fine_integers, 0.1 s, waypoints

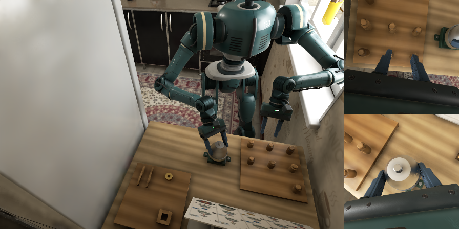R 512 -201 71, 56 25 -79, 41 -91 0, 72. L 490 16 125, 44 -19 -88, -40 -91 -1, 43. Base. Camera 987 -394 820, -68 0 -73, 6 100 -6
51197,-20114,7066,-27870,-5935,-9584,7215,49035,1592,12524,28908,-6142,7403,4294,0,0,0

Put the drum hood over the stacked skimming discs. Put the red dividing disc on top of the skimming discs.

51095,-20108,7066,-27969,-5853,-9727,8815,49031,1595,12525,28893,-6198,7389,4294,-5,-5,-1
